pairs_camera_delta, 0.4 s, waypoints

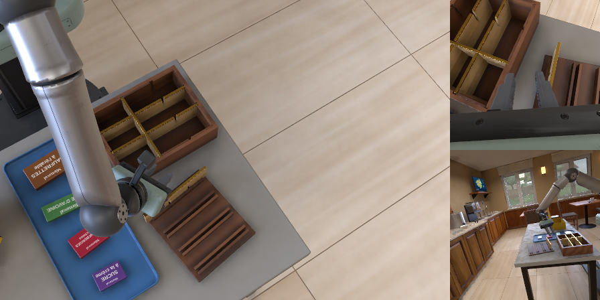R -133 49 1097, 30 -25 92, 86 49 -15, 27. Camera 1148, 5 -36 -93

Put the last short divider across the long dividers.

position x=+13 y=+32 z=-8 rotation rx=-0.9 ry=+5.6 rz=+14.6
